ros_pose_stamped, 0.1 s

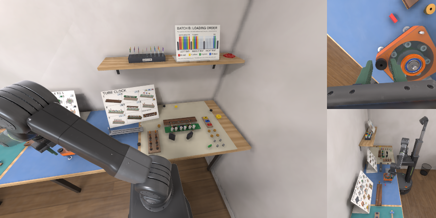R 329 551 111, 0 -1 -100, 83 -56 0, 39. Base. Head -9 41. Camera -86 -9 723, 74 -11 -66, -15 -99 0
pose: {position: {x: 0.3287, y: 0.5514, z: 0.1112}, orientation: {x: 0.883, y: 0.470, z: -0.003, w: 0.003}}
gripper: {position: 0.0387}
base: {forward: 0.0000, left: 0.0000, turn_left: 0.000}
head: {pan: -0.149, tilt: 0.722}

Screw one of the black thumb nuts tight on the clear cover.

pose: {position: {x: 0.3288, y: 0.5511, z: 0.1114}, orientation: {x: 0.811, y: 0.584, z: -0.003, w: 0.004}}
base: {forward: 0.0000, left: -0.0002, turn_left: 0.000}
